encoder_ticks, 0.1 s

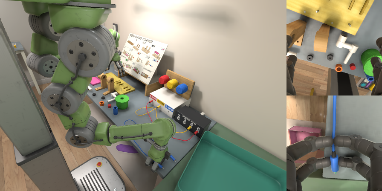R joints 41 -33 27 108 135 128 86, 258 -349 -3, 1 0 -100, 99 13 1, 0, tips 18 -8 131, 18 7 131, -18 12 130, -18 -13 130. L joints 16 -25 86 56 107 162 -159, 447 303 187, 0 0 -100, 34 -94 0, 126, tips 18 74 147, 18 -74 147, -18 -74 147, -18 74 147. Torso joints 744. Base. Camera -60 -540 635, 59 58 -56, 74 -67 7
2517,1672,2359,3276,3581,3505,3022,0,18,-8,131,18,7,131,-18,12,130,-18,-13,130,2231,1766,3030,2686,3268,3896,240,126,18,74,147,18,-74,147,-18,-74,147,-18,74,147,744,0,0,2048

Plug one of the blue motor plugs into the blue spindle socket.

2516,1671,2356,3277,3583,3497,3026,0,18,11,115,18,-22,106,-18,-15,108,-18,15,108,2230,1766,3032,2685,3267,3897,239,126,18,74,147,18,-74,147,-18,-74,147,-18,74,147,744,0,0,2048
